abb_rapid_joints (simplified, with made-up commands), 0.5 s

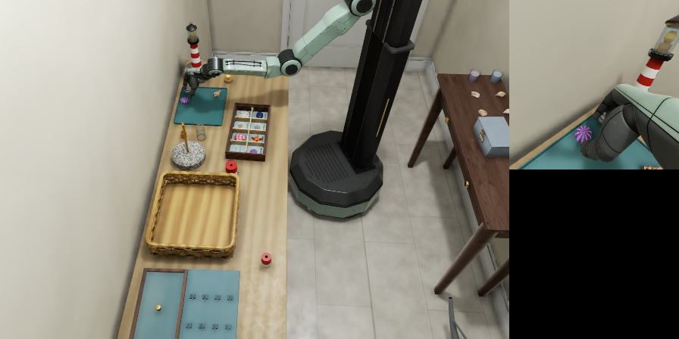R joints 10 38 63 -31 -70 86, 821 -214 79, 42 5 -91, 10 -99 0, 32, tips 19 21 149, 19 92 150, 8 52 90, -13 48 80. Torso joints 633. Base. Camera 1041 1440 1522, -20 -59 -79, -94 33 0
MoveAbsJ [9.6,38.2,62.7,-31.2,-70.2,85.6], v10, fine, tool0;
g_MoveTo 31.9;
Set_thumb [19.3,20.9,148.7];
Set_index [19.4,91.7,149.8];
Set_middle [8.3,52.1,89.9];
Set_ring [-13.3,48.4,79.8];
Set_torso [632.9];
Set_base [0.0,0.0,0.0];

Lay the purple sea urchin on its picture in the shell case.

MoveAbsJ [9.4,38.4,59.0,-32.5,-67.5,88.4], v40, fine, tool0;
g_MoveTo 32.5;
Set_thumb [18.9,20.3,148.9];
Set_index [19.3,91.9,149.8];
Set_middle [8.3,52.1,90.0];
Set_ring [-13.3,48.4,79.9];
Set_base [-0.1,0.0,0.0];
